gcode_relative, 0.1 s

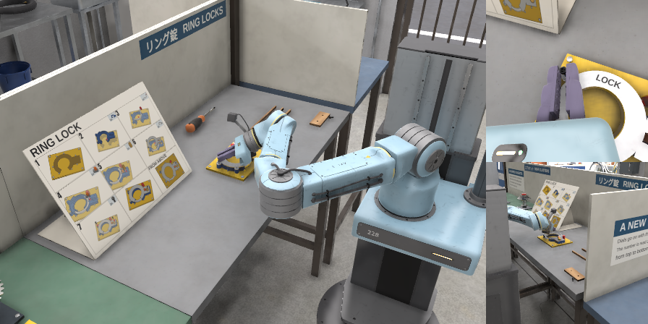R 184 -524 898, 46 -75 -47, -86 -52 -1, 8. Camera 1214 113 1679, -73 -40 -55, -48 88 0

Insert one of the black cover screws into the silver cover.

G91 G1 X0.0 Y0.1 Z-1.3 A0.0 B0.0 C0.0 S0.4
